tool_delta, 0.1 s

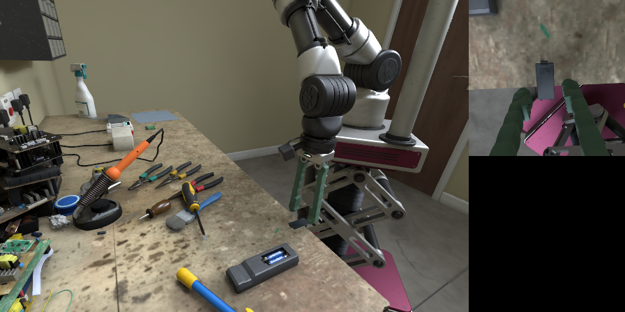R 176 331 441, 1 100 2, -59 -1 80, 36. Camera 1127, 2 41 91, 100 -5 0

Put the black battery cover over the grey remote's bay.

R491498497500500513500
